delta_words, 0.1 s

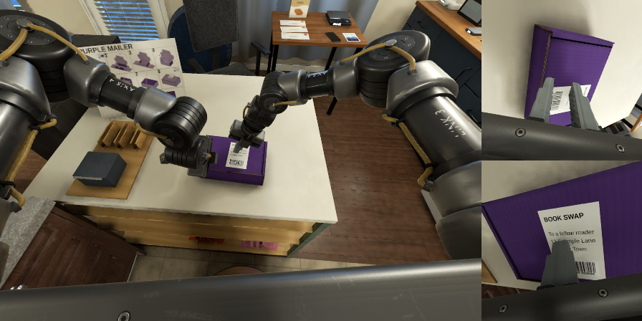R -14 581 457, -37 93 6, 92 37 -14, 0. L -105 527 373, 7 86 50, 13 -51 85, 22. Base. Camera 680, 0 82 57, 100 0 0

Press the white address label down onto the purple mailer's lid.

R down 9 near 6 tipaway 0 open 1 L left 41 up 11 away 5 tipnear 6 open 38 B500500500
